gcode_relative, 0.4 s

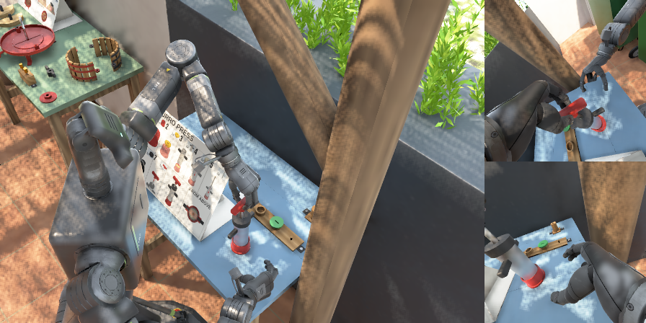R 377 14 69, -22 79 -58, 97 26 -1, 79, tips 15 0 124, 24 93 126, 7 94 125, -10 40 66, -21 39 60. L 345 141 241, 1 -1 -100, -76 65 -1, 16, tips 15 -32 124, 24 -63 125, 8 -63 126, -10 -43 56, -22 -42 51. Base. Camera 298 -715 1352, 3 68 -74, 100 -3 2

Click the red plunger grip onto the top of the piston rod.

T1 G91 G1 X-0.4 Y0.0 Z0.2 A0.0 B0.0 C0.0 S78.9
T2 G91 G1 X-0.2 Y0.0 Z5.7 A0.0 B0.0 C0.0 S0.8
T2 M100 (thumb) -1.8 5.4 3.2
T2 M100 (index) 0.5 -1.6 1.2
T2 M100 (middle) 0.8 -1.8 1.1
